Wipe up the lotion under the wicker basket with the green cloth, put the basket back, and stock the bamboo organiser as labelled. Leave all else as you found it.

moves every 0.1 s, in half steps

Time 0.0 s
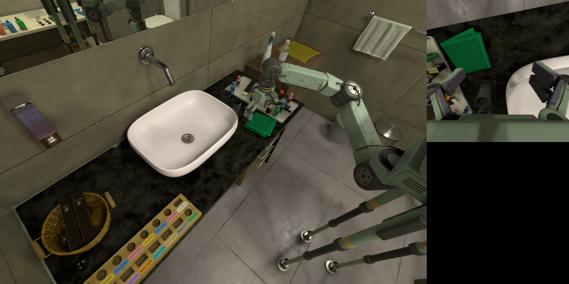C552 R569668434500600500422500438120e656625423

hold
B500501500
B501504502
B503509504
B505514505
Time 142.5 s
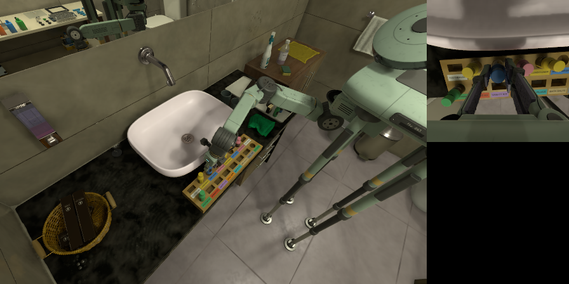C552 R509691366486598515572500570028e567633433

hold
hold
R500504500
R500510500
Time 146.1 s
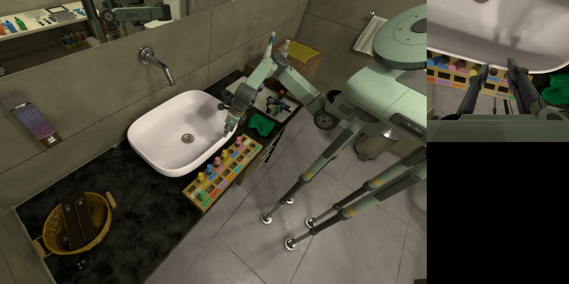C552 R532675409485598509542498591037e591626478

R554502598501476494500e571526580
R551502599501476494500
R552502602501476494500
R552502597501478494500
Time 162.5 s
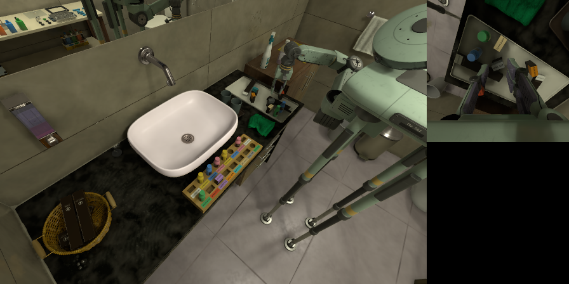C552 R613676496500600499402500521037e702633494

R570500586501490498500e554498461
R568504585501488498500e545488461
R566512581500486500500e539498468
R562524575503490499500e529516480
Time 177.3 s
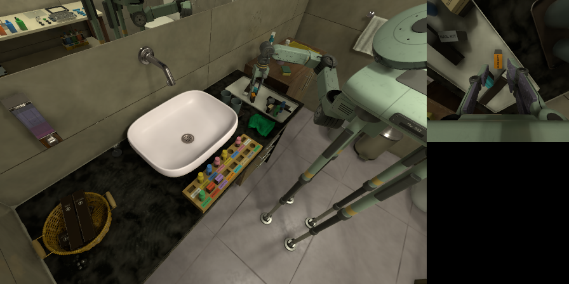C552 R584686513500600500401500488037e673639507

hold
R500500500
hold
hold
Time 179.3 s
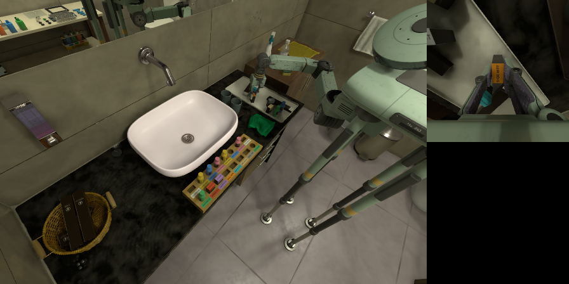C552 R583702513500600500401500488021e673647508

hold
R500482500
R499462497
R497434492
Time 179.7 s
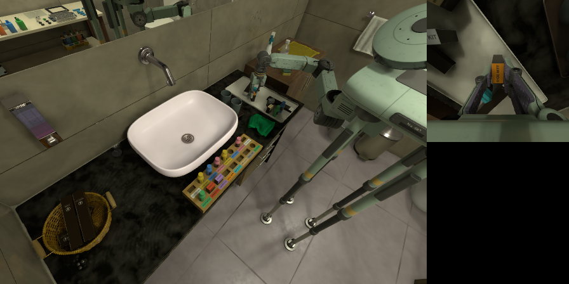C552 R583698512500600500401500488020e673645508

R494412484
R487404465
R480408444500504500500
R473430426499512502500
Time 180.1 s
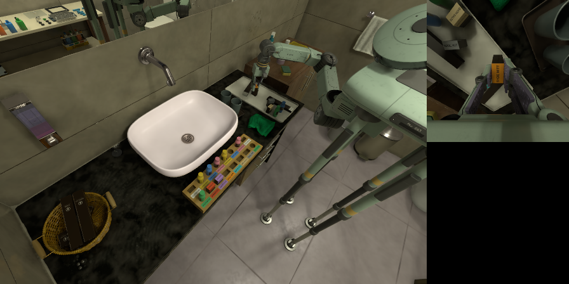C552 R581679505500600500401500489020e670635507

R469446410498520504500
R465466404497520505500
R463478399496520505500
R464488397496520503500
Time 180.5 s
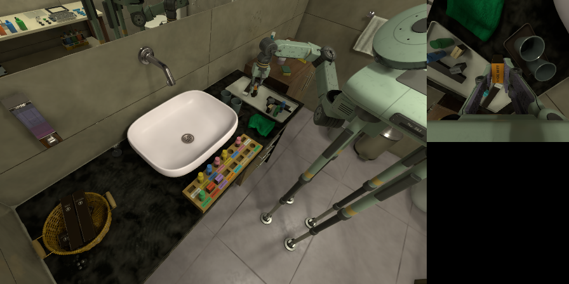C552 R574670485497600499400497503020e662627506

R463492395498518504500
R462494396497516505500
R463496395497518505500e429496496
R463496395497518505500e420506496
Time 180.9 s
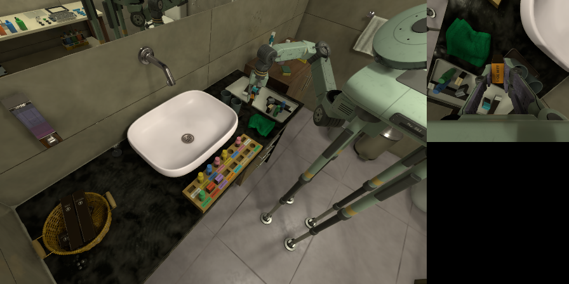C552 R566668462494600499402494517020e649621504

R462496396496518505500e410512493
R462494396496518503500e411496483
R463494395498518504500e407498477
R464494397497518505500e406500469
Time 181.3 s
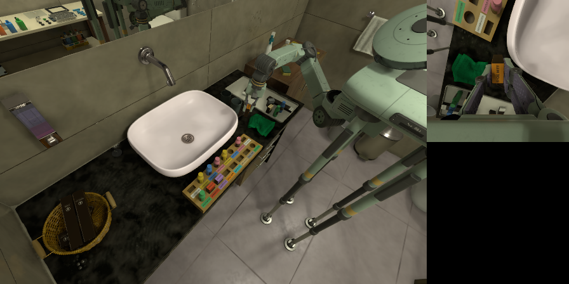C552 R558667439491600499405492530020e629621500

R462494396497518505500e402508465
R463494395498518504500e399504455
R463496395498516504500e408496446
R462494396497516505500e409502440
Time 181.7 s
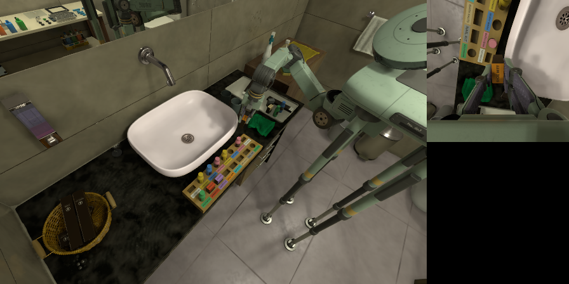C552 R550666417489599499410490542020e608621490

R462494396497518505500e414500433
R464496397497518505500e428486427
R463496395497518505500e427494420
R463504395497520505500e424512416
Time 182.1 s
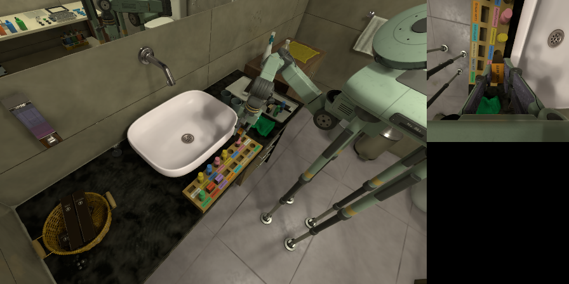C552 R542665394485599500417487554020e591620474

R463516399497520505500e435510417
R466530407497520505500
R472542418497518505500
R480556440
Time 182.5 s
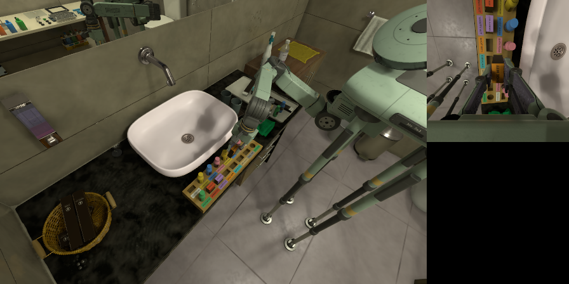C552 R535671374483598502426486566020e579622457

R485566457
R489574473
R494574484
R498562495
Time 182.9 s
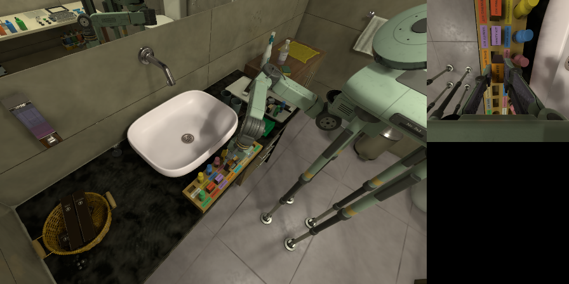C552 R533686367482598501427486566020e574628451

R498544499
R500522500
hold
hold
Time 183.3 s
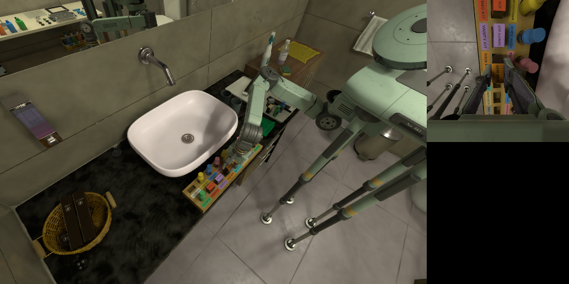C552 R533692367482598501427486566020e573631452

hold
hold
hold
hold
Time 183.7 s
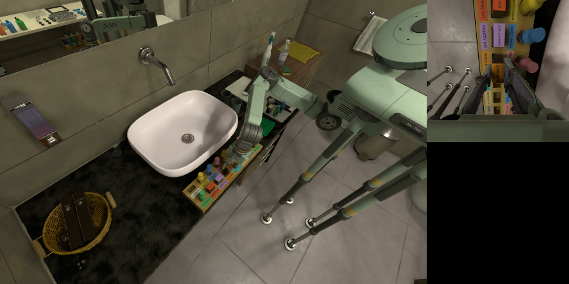C552 R533692367482598501426486566020e573631452

R499508502
R497516501501502503500
R503514499
R507508499500500500500
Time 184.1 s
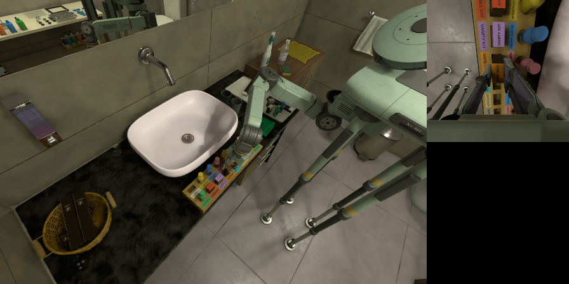C552 R533694367481598502427485567020e573631452

R506504501
R502504501499500497500
R496508500499500488500
R490512502499500479500
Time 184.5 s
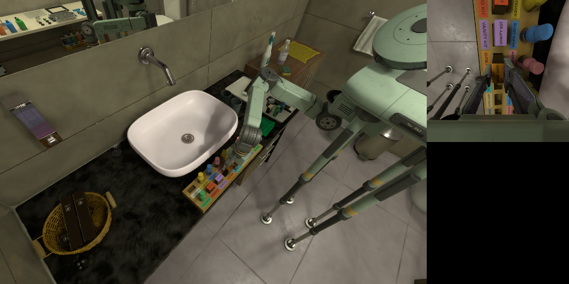C552 R533696367485599501427488567021e572633451

R488516501498500477500
R488516501499500479500
R494516499500500487500
R497516501
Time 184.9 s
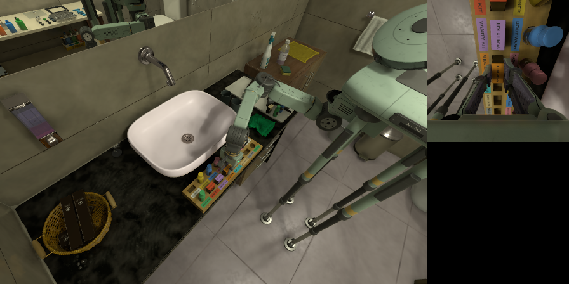C552 R531699367500600500426500567020e570638449

R498510499
R500504500
R500500500
hold
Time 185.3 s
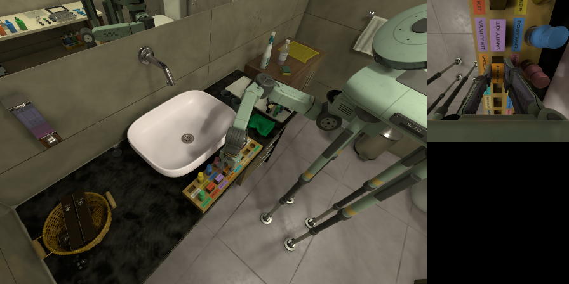C552 R531700367500600500426500567020e570638449

R500500500500500500516
hold
hold
hold
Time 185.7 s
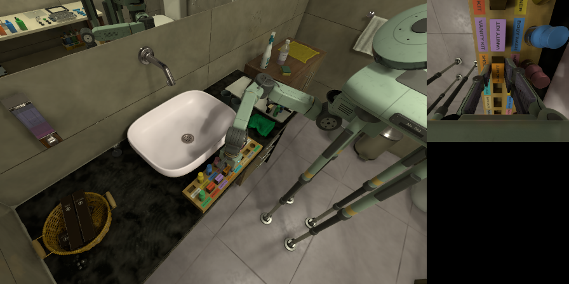C552 R531700367500600500426500567032e570638448

hold
hold
hold
hold
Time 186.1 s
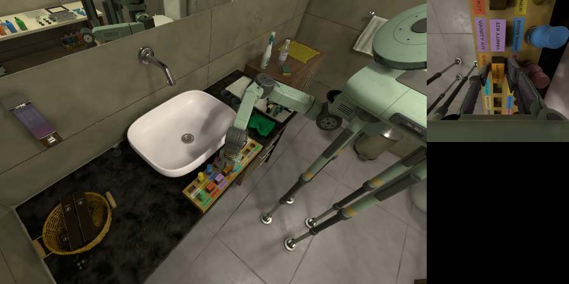C552 R531700367500600500426500567037e570638448

R500484500
R500464500
R504434506
R511416518
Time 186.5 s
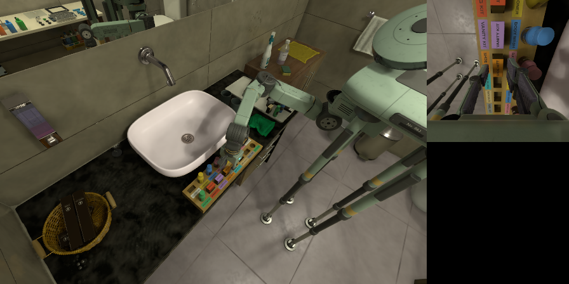C552 R531693367500600500426500567037e571634449

R527426546500506500500
R543452573500512500500
R552478588501514498500e547488588
R557494595501514498500e553500593
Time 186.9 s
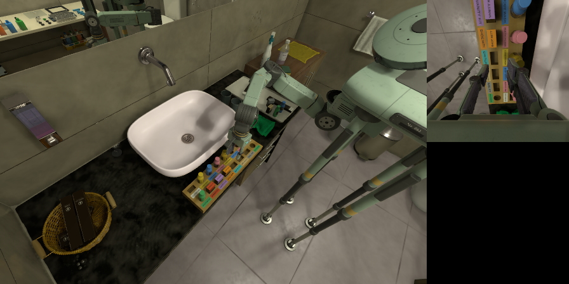C552 R539681381499600500430499572037e579628462

R561500597499514497500
R559500596499514497500
R557500595501514498500
R559502596501514498500
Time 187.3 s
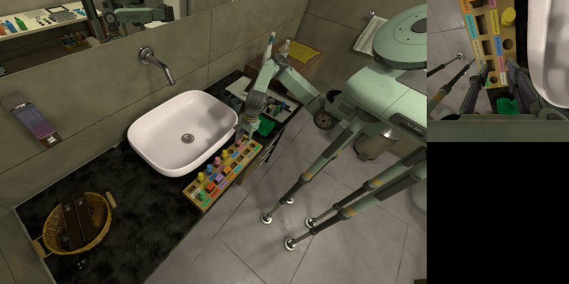C552 R551681401499600499438500578037e593628482

R560502599501512498500
R559500596501512498500
R559500596501514498500
R559500596501514498500e603520559
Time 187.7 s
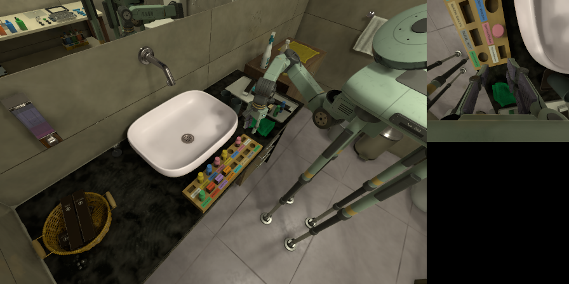C552 R564681422499600500446500584037e614630497

R560500599501514498500e608526553
R559500596501514498500
R559500596501514498500
R559500596501514498500e628496518
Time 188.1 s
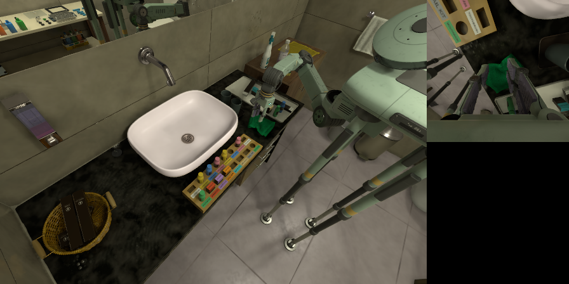C552 R577680443499600500455500589037e639636507

R557500595501512498500e629490507
R558500593501512498500e621506501
R556500592501514498500e622492489
R555500594501514498500e617494482
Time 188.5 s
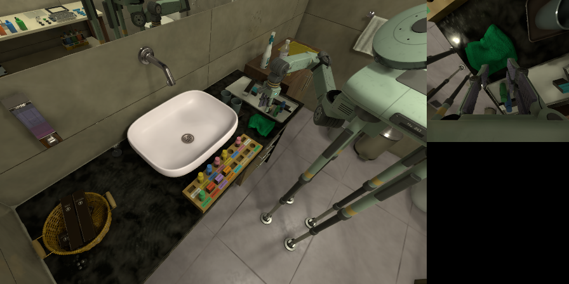C552 R589680463500600500464500593037e667635507

R559498596501514498500e613490471
R557500595500514500500e603488464
R555502594502514501500e589500466
R557504595503516499500
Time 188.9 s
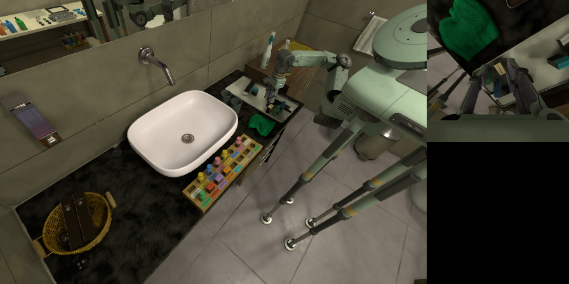C552 R601680484499600500474500597037e689634501

R554512587501514498500e564502468
R549518580501510498500e555490466
R534524555e534496479
R517526530
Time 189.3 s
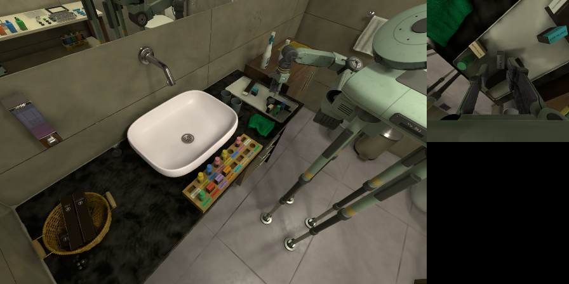C552 R612684500500600499481501598037e701634495

R506518511
hold
R500500500
R500500500500502500500
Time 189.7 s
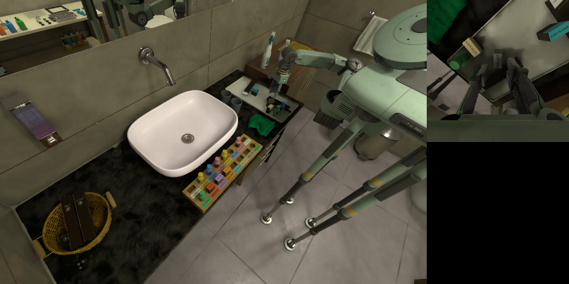C552 R612686502500600500481500598037e702636494

hold
hold
hold
hold
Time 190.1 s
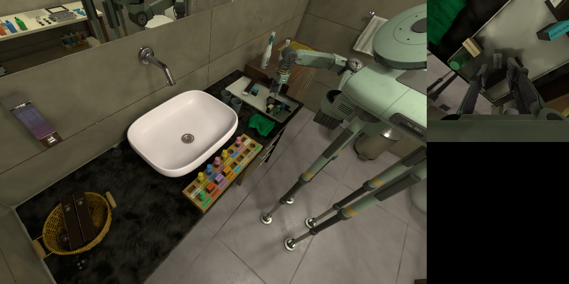C552 R612686502500600500482500598037e702636494

hold
R498516499
R498534499
R500552500
